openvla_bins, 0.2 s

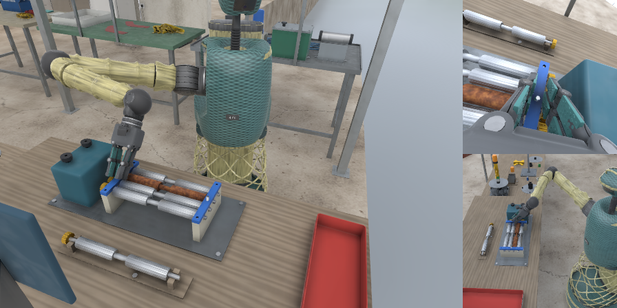R -355 57 919, -25 96 -8, -94 -22 24, 21. Base. Camera 703, 4 -81 -58

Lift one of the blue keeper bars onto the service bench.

129 121 123 128 128 128 0 128 128 128
